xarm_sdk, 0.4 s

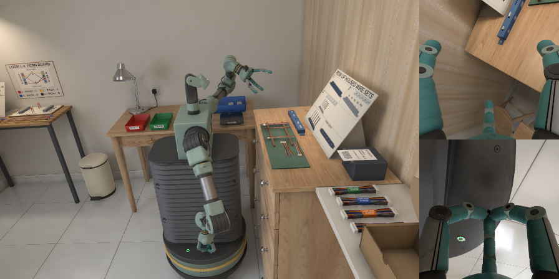R 43 -231 287, 0 2 -100, -18 -98 -2, 5, tips 0 -12 133, 9 6 133, -8 5 133. L 408 246 1103, 77 -40 -49, -56 -79 -25, 142, tips 0 82 147, 71 -41 147, -71 -41 147. Base. Camera 228 -1411 1588, -9 89 -45, 99 5 -9
right.set_servo_cartesian([42.7, -231.2, 287.0, -178.9, 0.0, -10.1])
right.set_gripper_position(32)
right.move_thumb(0.0, -12.3, 133.5)
right.move_index(8.6, 5.8, 132.9)
right.move_middle(-7.8, 5.2, 133.0)
left.set_servo_cartesian([407.6, 246.2, 1102.8, -152.9, -56.5, -58.8])
left.set_gripper_position(850)
left.move_thumb(0.0, 82.0, 146.6)
left.move_index(71.1, -41.1, 146.5)
left.move_middle(-71.1, -41.0, 146.5)
base.move(0.0, 0.0, 0.0)

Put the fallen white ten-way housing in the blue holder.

right.set_servo_cartesian([53.7, -252.6, 313.8, -167.6, 1.7, -8.8])
right.set_gripper_position(0)
right.move_thumb(0.0, -8.0, 131.1)
right.move_index(4.8, 3.5, 130.0)
right.move_middle(-5.0, 2.5, 130.5)
left.set_servo_cartesian([407.6, 246.2, 1102.8, -153.0, -56.5, -58.8])
